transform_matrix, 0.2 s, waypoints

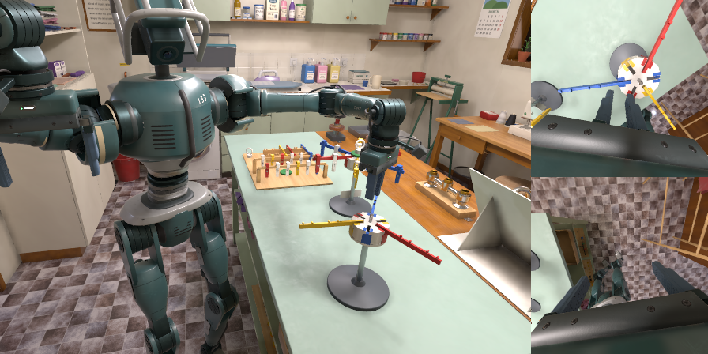R 331 -344 1290, -1 0 -100, -35 -94 0, 110. L 541 294 1121, 0 0 -100, 5 -100 0, 22. Base. Camera 888 -409 1511, -66 61 -44, 67 74 3
right matrix: 0.936 -0.351 -0.007 0.331 -0.351 -0.936 0.003 -0.344 -0.007 0.000 -1.000 1.290; gripper: 0.110
left matrix: 0.999 0.053 0.005 0.541 0.053 -0.999 -0.002 0.294 0.004 0.002 -1.000 1.121; gripper: 0.022
base: 0.000 0.000 0.000

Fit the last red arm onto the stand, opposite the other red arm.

right matrix: 0.936 -0.351 -0.006 0.331 -0.351 -0.936 0.002 -0.344 -0.007 0.000 -1.000 1.290
left matrix: 0.929 0.370 0.000 0.441 0.370 -0.929 -0.008 0.364 -0.003 0.007 -1.000 1.117
